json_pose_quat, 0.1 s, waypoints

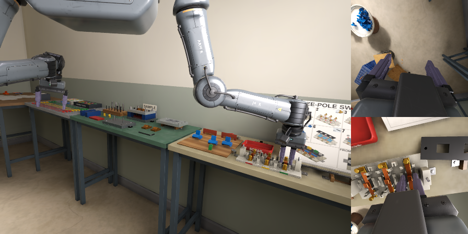R 100 -692 34, 16 -12 -98, -58 -81 0, 21. L 314 358 177, 10 20 -97, 38 -91 -15, 94. Base. Camera -573 -210 334, 98 -4 -21, -3 -100 5
{"right": {"position": [0.100, -0.692, 0.034], "rotation": [0.030, 0.948, -0.303, 0.095], "gripper": 0.021}, "left": {"position": [0.314, 0.358, 0.177], "rotation": [0.091, -0.975, -0.189, -0.070], "gripper": 0.094}, "base": [0.000, 0.000, 0.000]}

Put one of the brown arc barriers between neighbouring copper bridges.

{"right": {"position": [0.102, -0.692, 0.068], "rotation": [0.030, 0.949, -0.299, 0.095], "gripper": 0.018}}
